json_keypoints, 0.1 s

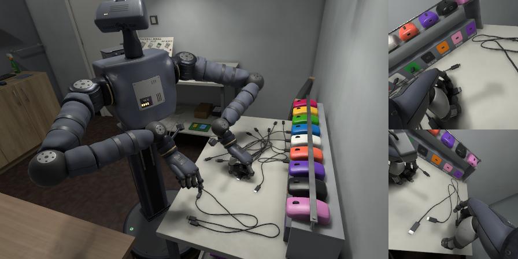R 433 -70 82, 0 0 -100, 97 25 0, 50, tips 15 2 124, 15 91 125, 6 43 74, -10 40 66, -21 39 59. L 472 153 -4, 10 -19 -98, -94 -33 -4, 12, tips 18 -28 106, 18 -66 108, 6 -44 67, -10 -41 59, -22 -40 54. Base. Camera 947 -409 672, -69 51 -51, 63 77 -8
{"right": {"points": [432.7, -70.4, 201.6, 399.2, -78.7, 81.5, 466.8, -61.5, 81.7], "thumb": [15.2, 2.3, 124.4], "index": [15.4, 90.8, 125.1], "middle": [6.0, 43.4, 74.4], "ring": [-10.1, 40.3, 66.2], "little": [-21.0, 38.8, 59.3]}, "left": {"points": [459.9, 174.9, 113.6, 457.4, 147.3, -4.2, 487.4, 157.8, -3.0], "thumb": [18.2, -28.3, 106.3], "index": [18.2, -65.8, 107.8], "middle": [6.2, -44.3, 67.0], "ring": [-9.7, -41.3, 59.2], "little": [-21.6, -39.8, 54.2]}, "base": [0.0, 0.0, 0.000]}

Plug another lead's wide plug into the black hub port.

{"right": {"points": [432.7, -70.4, 201.4, 399.2, -78.8, 81.3, 466.9, -61.5, 81.5], "thumb": [15.0, 2.6, 124.5], "index": [15.5, 90.4, 125.1], "middle": [6.0, 43.4, 74.5], "ring": [-10.2, 40.4, 66.8], "little": [-20.7, 38.8, 59.4]}, "left": {"points": [458.9, 177.4, 108.7, 456.6, 149.9, -9.2, 486.3, 160.3, -8.0], "thumb": [18.0, -28.4, 106.1], "index": [18.1, -66.2, 107.7], "middle": [6.2, -44.3, 72.4], "ring": [-9.7, -41.1, 62.9], "little": [-21.2, -39.4, 58.1]}}
